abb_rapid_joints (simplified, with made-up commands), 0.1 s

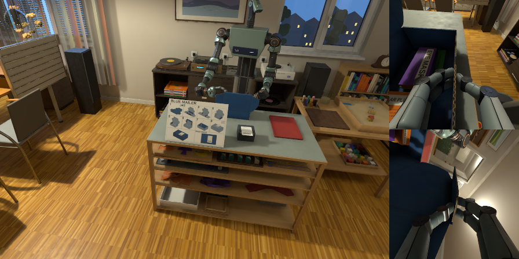R joints 28 3 45 102 -92 -137, 554 -39 1016, 6 99 16, -51 -11 86, 0, tips 0 -7 146, 12 11 148, -12 6 146. L joints -10 3 94 59 -76 2, 400 63 857, 18 -81 -56, -98 -22 0, 0, tips 0 8 145, 12 -7 146, -12 -7 146. Torso joints 821. Base. Camera 2255 356 1754, -79 -30 -54, -38 93 3
T_ROB_R: MoveAbsJ [28.1,3.2,44.6,102.0,-92.0,-137.2], v10, fine, tool0;
T_ROB_R: g_MoveTo 0.0;
T_ROB_R: Set_thumb [0.0,-7.1,145.6];
T_ROB_R: Set_index [11.5,10.6,147.9];
T_ROB_R: Set_middle [-11.5,6.1,145.7];
T_ROB_L: MoveAbsJ [-9.6,2.7,93.9,59.1,-76.4,2.4], v10, fine, tool0;
T_ROB_L: g_MoveTo 0.0;
T_ROB_L: Set_thumb [0.0,8.5,144.7];
T_ROB_L: Set_index [11.5,-6.5,146.1];
T_ROB_L: Set_middle [-11.5,-6.8,145.7];
Set_torso [821.0];
Set_base [0.0,0.0,0.0];

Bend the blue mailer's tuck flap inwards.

T_ROB_R: MoveAbsJ [22.9,3.8,58.2,97.7,-87.4,-111.2], v600, fine, tool0;
T_ROB_R: g_MoveTo 2.5;
T_ROB_R: Set_thumb [0.0,-10.1,145.6];
T_ROB_R: Set_index [11.5,13.6,147.9];
T_ROB_R: Set_middle [-11.5,8.1,145.7];
T_ROB_L: MoveAbsJ [-9.7,2.6,94.5,58.8,-76.7,2.8], v30, fine, tool0;
T_ROB_L: g_MoveTo 1.1;
T_ROB_L: Set_thumb [0.0,10.5,144.7];
T_ROB_L: Set_index [11.5,-9.5,146.1];
T_ROB_L: Set_middle [-11.5,-9.8,145.8];
Set_base [0.0,0.2,0.0];
